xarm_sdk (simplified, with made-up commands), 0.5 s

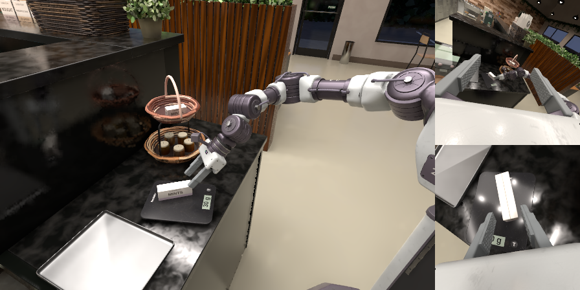R 585 -437 74, 67 -5 -74, -8 -100 0, 50. L 389 43 551, 48 -87 -7, -85 -49 18, 104. Camera 717 146 604, -30 -78 -55, -94 35 3
right.set_servo_cartesian([584.8, -437.5, 74.5, -179.8, -42.0, -4.5])
right.set_gripper_position(412)
left.set_servo_cartesian([388.6, 42.5, 551.5, 111.4, -78.8, 8.0])
left.set_gripper_position(850)

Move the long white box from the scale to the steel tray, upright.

right.set_servo_cartesian([585.5, -439.2, 74.5, -179.7, -42.0, -4.6])
left.set_servo_cartesian([388.3, 42.5, 551.6, 111.2, -78.8, 8.2])
